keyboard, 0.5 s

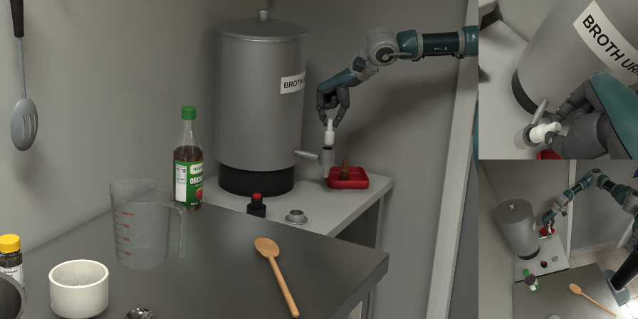R 239 570 1835, -1 100 0, -89 -1 46, 2, tips 15 34 123, 16 56 125, 7 45 63, -10 42 56, -22 42 51. Base. Camera 776, 1 35 94, 100 -3 0

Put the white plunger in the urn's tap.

> a2 f19 w1 x2
